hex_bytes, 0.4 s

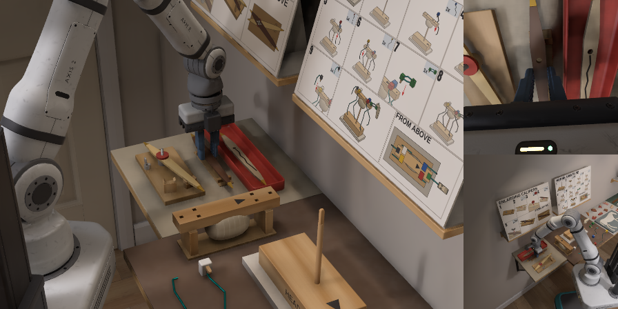R -60 910 1431, 0 100 -1, 92 0 40, 19. Base. Camera 1802, 0 54 84, 100 1 0

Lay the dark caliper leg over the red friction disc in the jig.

7FA5BB66B7FA8049EBFFF800800800
